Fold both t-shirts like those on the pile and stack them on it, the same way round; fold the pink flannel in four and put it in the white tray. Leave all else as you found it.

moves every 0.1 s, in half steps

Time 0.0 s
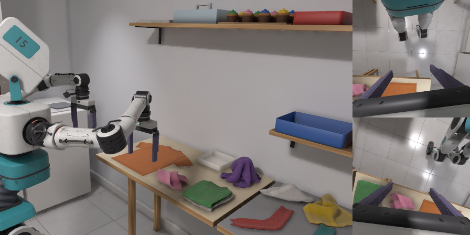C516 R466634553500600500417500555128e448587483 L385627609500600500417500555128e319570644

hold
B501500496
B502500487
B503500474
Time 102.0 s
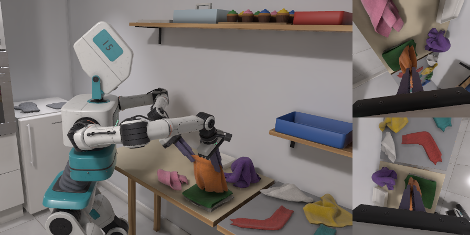C516 R551636537531589533440545434008e470575467 L526637558568572485561457566007e481585643

R522470528494500504500 L524470528496498506500
R524472528496500504500 L524472528496498506500
R524474528496500504500 L524474528496500506500
R526476528 L526476530496500506500
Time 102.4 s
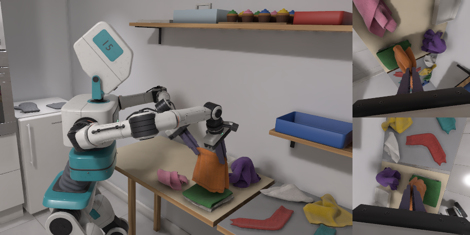C516 R556630543528591530439541432008e476572477 L532630564564575483563462568007e479583650

R528478530498502502500 L526476530496498506500
R528478530496500502500 L528478532495498508500
R528478532496500502500 L528478532495500508500
R530478534496500502500 L530480534496500506500
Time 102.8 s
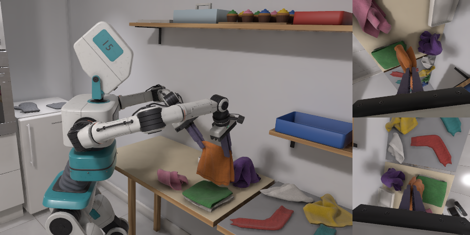C516 R562625550527592527438538431008e481571488 L538625572560577480564468570007e478583656

R532482532496500504500 L532482534494500506500
R532484534 L532484534494498506500e492498522
R534486536498500502500 L532486536496498506500e493498520
R532486532496500502500 L530488532496500506500e493498518
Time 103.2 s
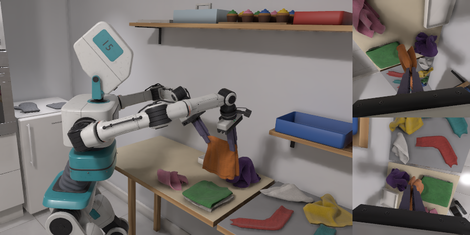C516 R569622557524594526438535430008e486572506 L545622579557579478565473571007e476583661

R519494521 L521494521e495500512
hold
hold
hold
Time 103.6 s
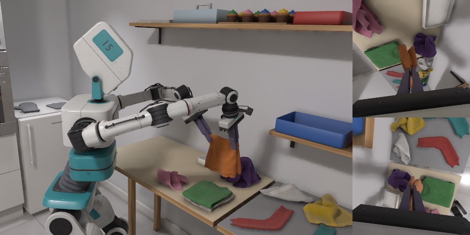C516 R571621559524594525438534430008e487573514 L546621581556579477565475571007e476583662

hold
hold
hold
hold
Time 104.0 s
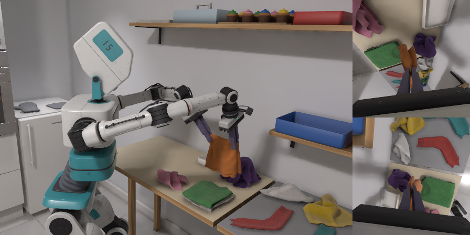C516 R571621559524594525438534430008e487573514 L546621581556579477565474571007e476583662

hold
hold
hold
hold
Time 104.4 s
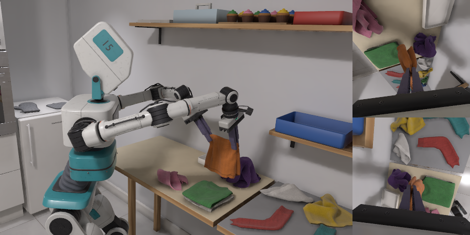C516 R571621559524594525438534430008e487573514 L546621581556579477565474571007e476583662

hold
hold
hold
hold
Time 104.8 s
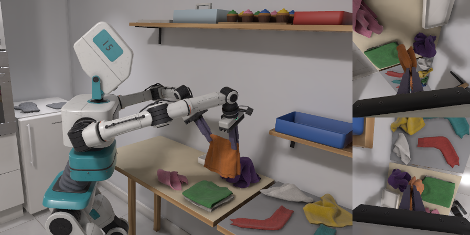C516 R571621559524594525438534430008e487573514 L546621581556579477565474571007e476583662

hold
hold
hold
hold
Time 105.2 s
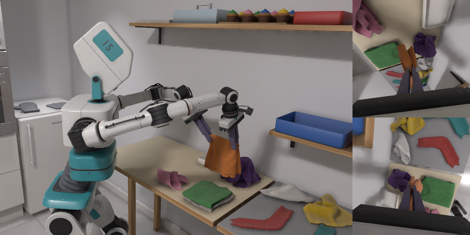C516 R571621559524594525437534430008e487573514 L546621581556579477565474571007e476583662

hold
hold
hold
hold
